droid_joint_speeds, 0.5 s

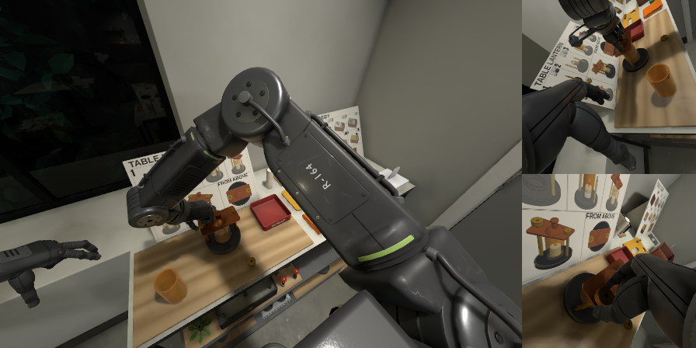R joints 118 -4 -133 94 103 -80 153, 486 -36 138, 0 1 -100, 34 -94 -1, 18, tips 12 18 105, 12 61 106, 5 37 62, -8 34 55, -18 32 50. L joints 120 76 -121 121 107 -49 -20, 439 235 206, 0 0 -100, -53 85 0, 81, tips 13 11 103, 20 -89 104, 5 -90 105, -9 -34 55, -18 -33 50. Torso joints 770. Base. Camera 128 -39 591, 67 -37 -64, -49 -87 0

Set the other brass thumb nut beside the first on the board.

[0.02, 0.02, 0.01, 0.07, -0.08, 0.03, -0.05, 1.00, 0.000, 0.013, -0.002, 0.000, -0.019, -0.002, 0.000, 0.000, 0.000, 0.000, 0.000, 0.000, 0.000, 0.000, 0.000, 0.00, 0.00, 0.00, 0.00, 0.00, 0.00, 0.00, 0.00, 0.000, 0.000, 0.000, 0.000, 0.000, 0.000, 0.000, 0.000, 0.000, 0.000, 0.000, 0.000, 0.000, 0.000, 0.000, 0.000, 0.000, 0.000, 0.000]
